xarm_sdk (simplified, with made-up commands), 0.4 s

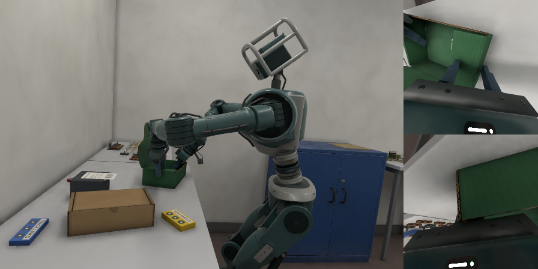R 488 -118 23, 57 5 -82, -7 100 1, 9. L 474 89 73, 2 -36 -93, -5 93 -36, 51. Base. Camera 71 1118 379, 22 -97 -12, -97 -23 8
right.set_servo_cartesian([488.2, -118.2, 23.0, 179.4, 34.6, -176.3])
right.set_gripper_position(72)
left.set_servo_cartesian([473.6, 88.6, 72.9, -158.9, 0.0, -177.1])
left.set_gripper_position(392)
base.move(0.0, 0.0, 0.0)

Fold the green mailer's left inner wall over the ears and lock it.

right.set_servo_cartesian([489.4, -117.8, 19.9, 179.5, 35.3, -176.6])
right.set_gripper_position(60)
left.set_servo_cartesian([474.8, 82.6, 47.7, -178.5, 1.3, -177.0])
